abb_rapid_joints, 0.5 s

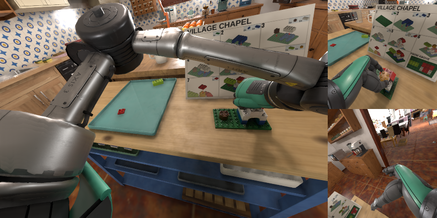R joints 43 109 31 119 -90 82 -65, 467 -318 424, 72 43 -54, 50 -86 -1, 96, tips 15 -12 123, 21 106 124, 4 106 125, -13 107 122, -28 104 102. L joints 133 20 -107 110 -113 102 -10, 573 43 95, 56 -17 -81, -30 -95 -1, 14, tips 15 -26 124, 15 -67 125, 6 -44 63, -10 -42 56, -22 -42 51. Torso joints 110. Base. Head 38 25. Camera 212 57 346, 54 56 -63, 58 -79 -19
T_ROB_R: MoveAbsJ [43.4,108.7,31.2,119.5,-89.5,81.9,-64.8], vmax, fine, tool0;
T_ROB_R: g_MoveTo 96.0;
T_ROB_R: Set_thumb [14.9,-12.0,123.1];
T_ROB_R: Set_index [21.1,105.6,124.2];
T_ROB_R: Set_middle [3.9,106.3,125.3];
T_ROB_R: Set_ring [-12.5,106.7,121.6];
T_ROB_R: Set_little [-28.1,104.4,102.2];
T_ROB_L: MoveAbsJ [132.9,20.2,-106.6,110.4,-113.5,101.5,-10.0], vmax, fine, tool0;
T_ROB_L: g_MoveTo 14.1;
T_ROB_L: Set_thumb [15.2,-26.4,124.3];
T_ROB_L: Set_index [14.9,-66.8,125.2];
T_ROB_L: Set_middle [6.5,-44.2,63.2];
T_ROB_L: Set_ring [-9.6,-42.0,55.9];
T_ROB_L: Set_little [-21.9,-41.8,51.2];
Set_torso [109.6];
Set_base [0.0,0.0,0.0];
Set_head [37.9,25.0];

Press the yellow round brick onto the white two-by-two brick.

T_ROB_R: MoveAbsJ [43.3,108.7,31.2,119.5,-89.5,81.9,-64.8], vmax, fine, tool0;
T_ROB_L: MoveAbsJ [132.2,20.1,-107.3,110.5,-114.2,101.2,-9.1], vmax, fine, tool0;
T_ROB_L: g_MoveTo 0.0;
T_ROB_L: Set_thumb [17.2,-50.2,116.9];
T_ROB_L: Set_index [18.7,-43.9,117.1];
T_ROB_L: Set_ring [-9.7,-42.2,55.8];
T_ROB_L: Set_little [-21.4,-41.3,51.8];
Set_base [-0.1,0.2,0.0];
